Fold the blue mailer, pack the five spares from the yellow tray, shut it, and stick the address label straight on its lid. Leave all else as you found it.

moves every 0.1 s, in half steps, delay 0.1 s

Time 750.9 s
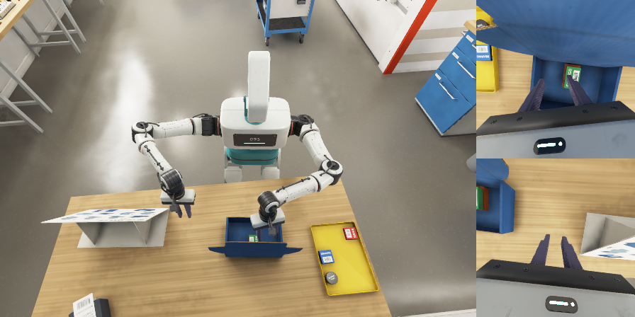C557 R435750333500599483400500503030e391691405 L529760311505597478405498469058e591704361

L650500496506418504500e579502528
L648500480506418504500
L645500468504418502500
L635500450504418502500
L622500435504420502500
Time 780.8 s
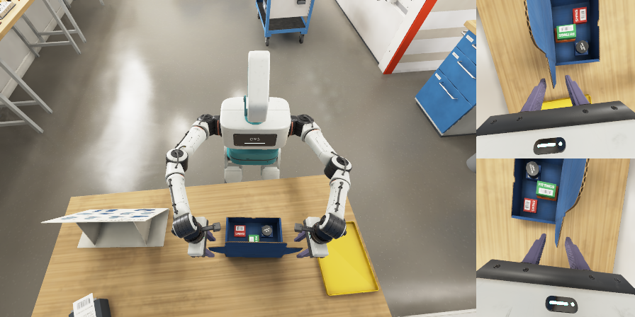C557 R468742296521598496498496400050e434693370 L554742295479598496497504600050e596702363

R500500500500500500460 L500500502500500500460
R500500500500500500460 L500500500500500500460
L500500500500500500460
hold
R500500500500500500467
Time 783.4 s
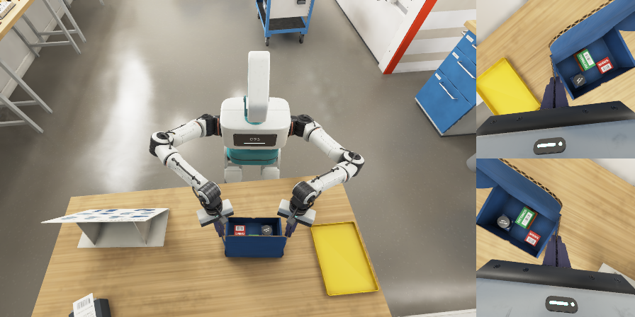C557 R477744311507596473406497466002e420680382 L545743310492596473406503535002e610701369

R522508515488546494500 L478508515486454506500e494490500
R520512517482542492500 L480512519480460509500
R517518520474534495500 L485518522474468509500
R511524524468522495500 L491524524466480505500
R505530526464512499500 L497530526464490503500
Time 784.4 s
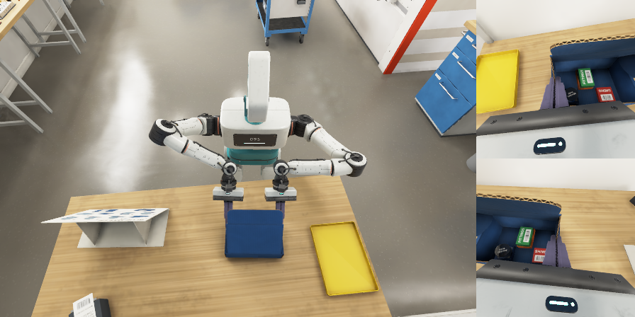C557 R483755322497566425400503506002e422672388 L540755321500566425400497497002e615706370

R500508504494500500500
L500498500
hold
R500502500500500500540 L500500500
R500502500500500500540
R500502500500500500540
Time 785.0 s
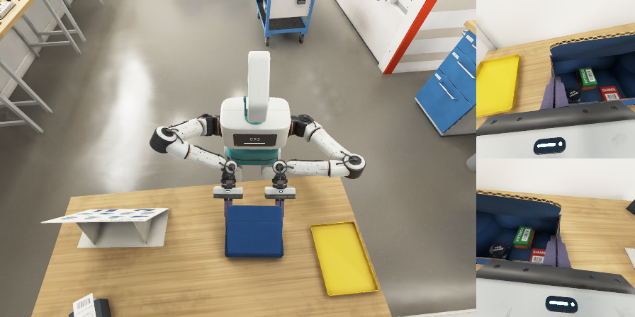C557 R483758323498559419400502504002e422676384 L541758322499559419400498500002e615709370

R500502500500500500540
R500502500500500500540
R500500498500500500527
hold
hold
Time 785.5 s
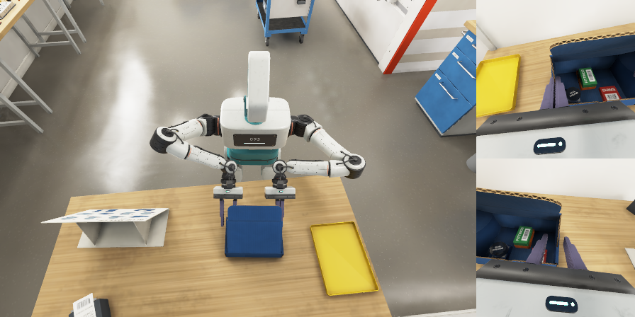C557 R483758323498559419400502504042e423676384 L541758322499559419400498500002e615709370

R500498500
hold
R500498508504500500500
R497492548520498501500
R488484582534492507500
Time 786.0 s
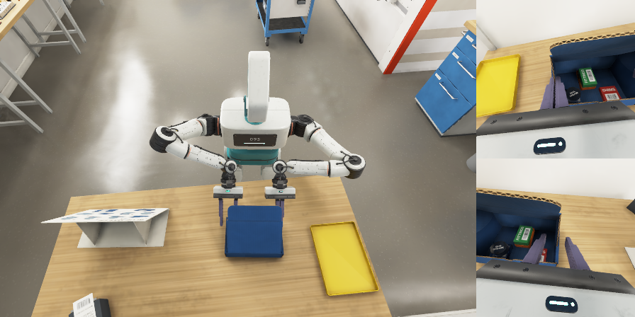C557 R483758325498561421400502504050e422676384 L541758322499559419400498500002e615709370

R468482565530482517500
R449484525521472525500
R438488504517466530500e427518554
R440480498513464534500e433536540
R462450487495458550500e475510521
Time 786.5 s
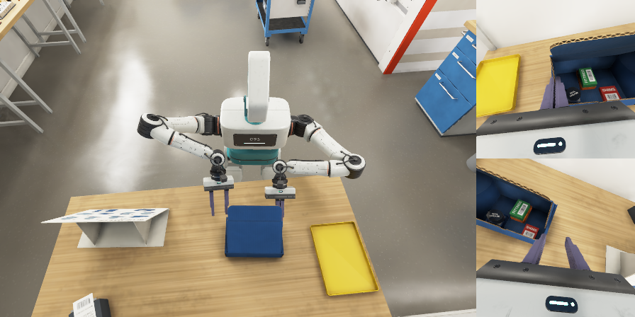C557 R470753335499577437405480477050e404676402 L541758322499559419400498499002e615709370

R485416476476450569500
R501396472466446577500
R503392472466446579500e518472516
R505394472468446577500e496494514
R511398472470448573500e488500516
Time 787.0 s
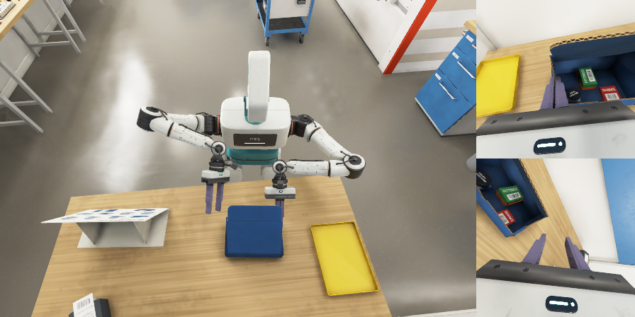C557 R468729329490556417452425455050e407669405 L541758322499559419400498500002e615709370

R531416479474458561500e506488508
R560442486477468545500e534474491
R590472492485482522500e575460466
R612496497490492506500e609456447
R622508501e627464443
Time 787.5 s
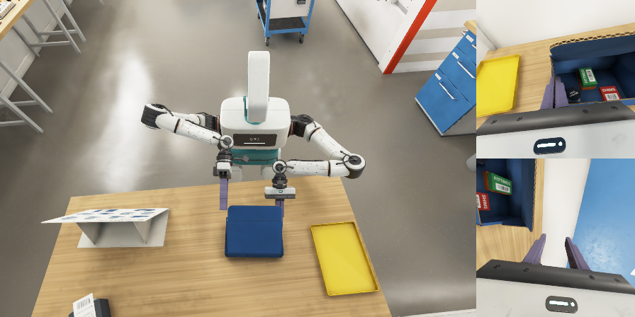C557 R484713325497535406500406465050e414664404 L540758322499559419400498499002e615709370

R614512503e623476453
R570526510502500498500e579492470
R525540519506498498500e532502483
R501548524512498500500e506508488
R499554522516500500500e502510486
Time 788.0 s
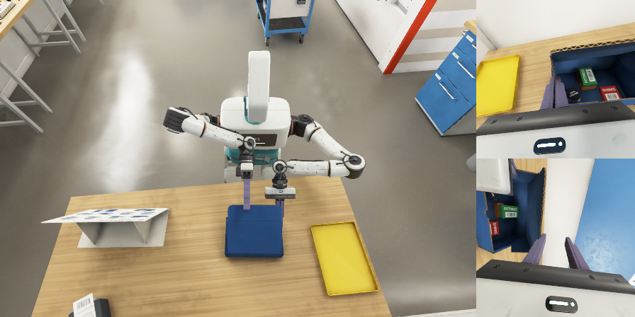C557 R503720328498536407500407464049e439659393 L541758322499559419400498500002e615709370

R498560512520500499500e498516482
R498562502522500499500e493518480
R496544498516500500500
hold
hold
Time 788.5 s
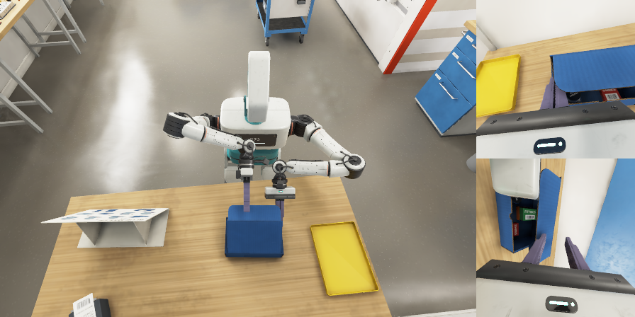C557 R504731331499549413499413451049e438662390 L541758322499559419400498499002e615709370

hold
L500498500500500500516
hold
hold
hold
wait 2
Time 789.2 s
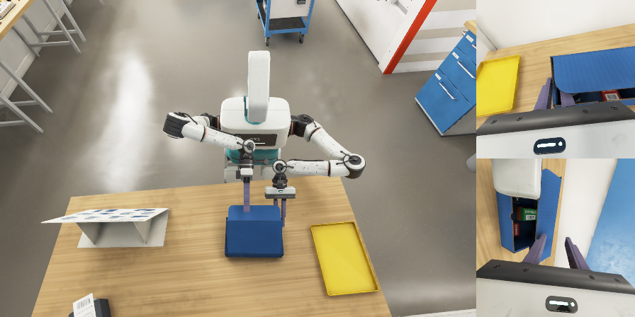C557 R504731331499550413499413450050e438662390 L541758322499558419400498500018e615709370

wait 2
L503502528510500498500
L506500580526500493500e490474500
L536496585534500493500
L585498546536504499500
L594508486540508517500
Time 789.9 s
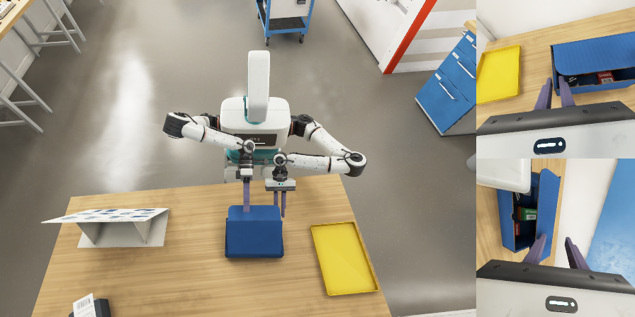C557 R503731331499550413499413450050e438662390 L544757335501570428400502500018e617705372

L552514429543510543500
L517512396542510559500
L509506392538510561500
L505504398534508557500
L493512404529506547500
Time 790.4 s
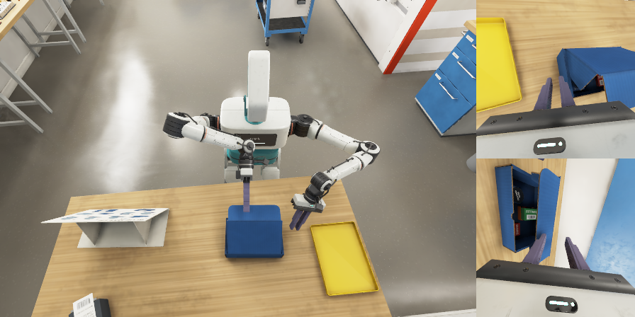C557 R503731331499550413499413450050e438662390 L557759318465585461407464504018e638714390

L482520408527506539500e448526439
L474528417523506529500
L466530425519504520500
L462534433516504516500
L446532443514504512500
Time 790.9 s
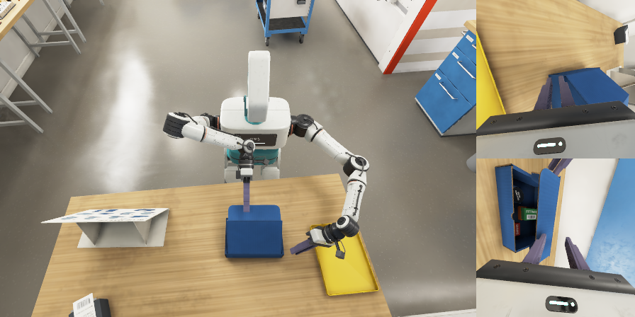C557 R503731331499550413499413450050e438662390 L552764294436575483425435496018e623722375

L417528458510504510500
L389520477506506506500
L372512495504506500500
L364506506500504498500e427496478
L364504508498504498500e423494482
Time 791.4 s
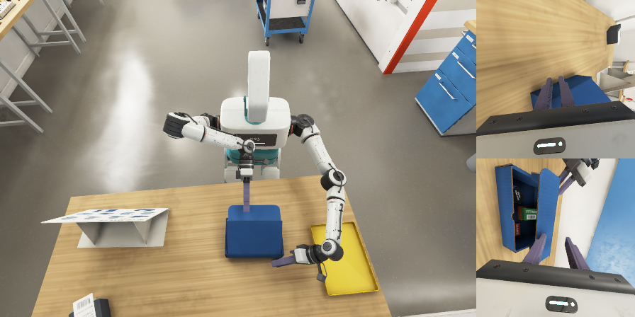C557 R503731331499550413499413450050e438662390 L529770285429570494430429493018e597726362

L390504511500506500500e430498490
L436504518500508500500e464498495
L479504523500510500500
L491502524500512500500
L491502520500510500500
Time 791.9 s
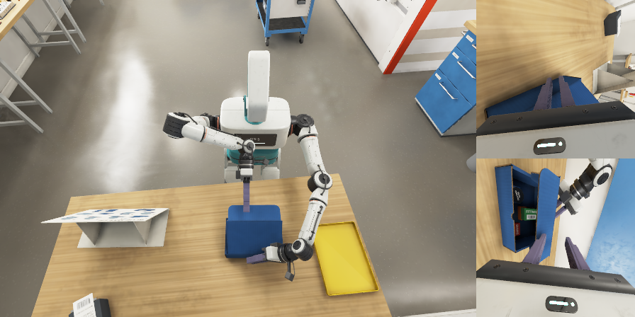C557 R503731331499550413499413450050e438662390 L506771289429571498429429498018e584725359

hold
hold
R498524500506500500500
R498546502514500500500
R498556498516500502500
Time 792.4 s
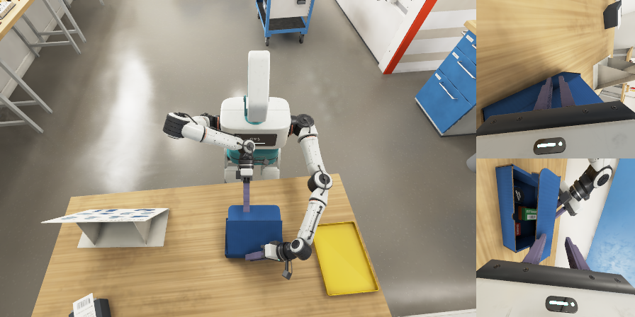C557 R503733331499551414499414449050e438663389 L505771291429571501429429502018e584725359

R498556494516500500500
R498556488516500500500
R498552484516500500500
R497550480518500500500e496522482
R497548476518500500500
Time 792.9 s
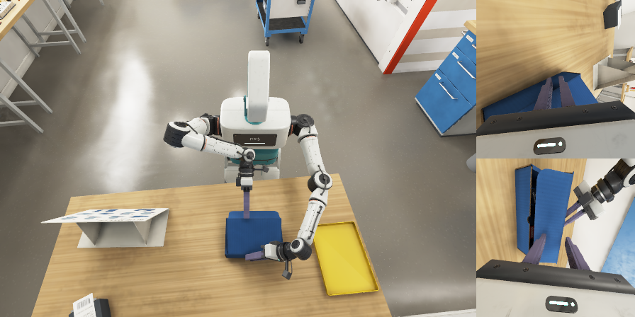C557 R503747330499564423499423436050e438669383 L505771291429571501429429502018e584725359

R498544484512500500500
R496540496
R496538500
R496536500502502500500
R498528506512502500500
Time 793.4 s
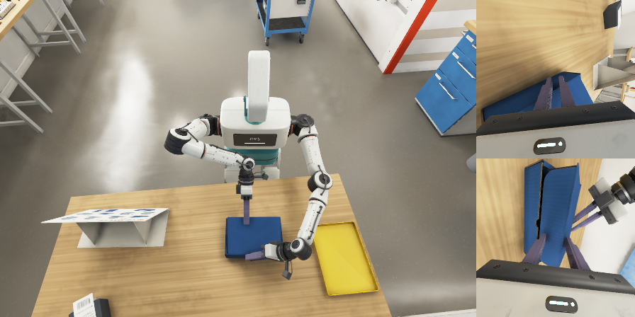C557 R503758328499571429499429429051e439675378 L505771291429571501429429502018e584725359

R498520514526500499500
R496514518534500499500
R497516522538500499500 L500502502
R499522520538500499500e490514494
R500528516536500499500
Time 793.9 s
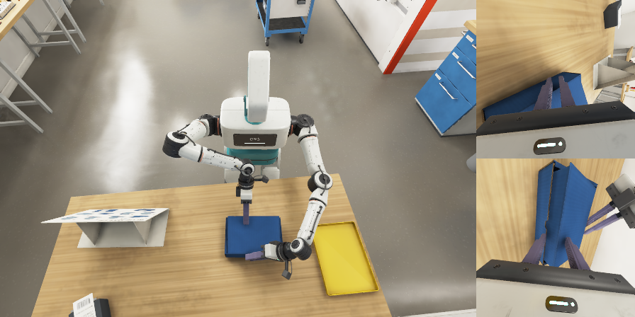C557 R503763333499587450499450413050e435677377 L505771292429571501429429501018e584725359

R500532512526500499500
R500534508516500500500
R500522504
hold
R498502500
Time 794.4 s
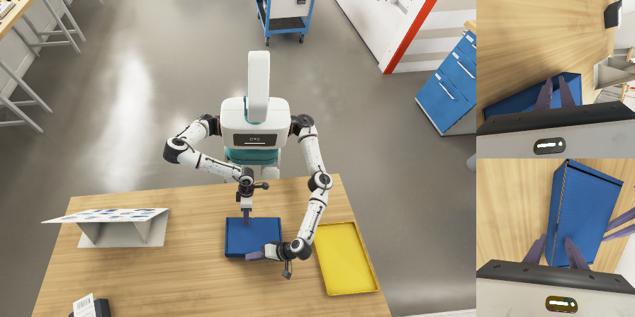C557 R503770335499594466499466406050e435682375 L505771292429571501429429501018e584725359

hold
R498494500500500500486 L500494498500500500512
R492450496 L508464492
R482404490498502500500e477464533 L518434490
R457400479494506498500e461464541 L534428499498500494500
